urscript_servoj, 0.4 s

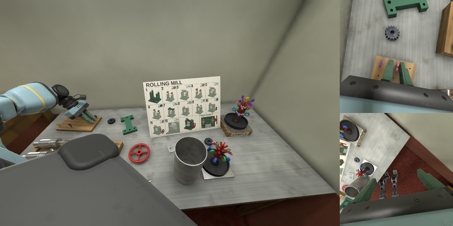R joints 138 37 -82 77 -76 115 -136, 535 -257 384, 0 0 -100, 0 -100 0, 110. L joints 121 98 -119 59 129 -76 -107, 289 717 37, 25 -38 -89, -84 -54 0, 17. Torso joints 426. Base. Head 36 41. Camera 172 50 522, 61 44 -66, 59 -81 0
servoj([2.4004, 0.6433, -1.4225, 1.3365, -1.3286, 2.0132, -2.3714]) # right
rq_move(0) # right
servoj([2.1074, 1.7189, -2.0756, 1.0368, 2.2525, -1.3254, -1.8619]) # left
rq_move(216) # left
set_torso([0.426])
set_base([0.000, 0.000, 0.0000])
set_head([0.6300, 0.7169])

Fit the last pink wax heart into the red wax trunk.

servoj([2.1071, 1.7173, -2.0775, 1.0315, 2.2553, -1.3269, -1.8659]) # left
rq_move(255) # left
set_base([0.000, 0.000, -0.0002])
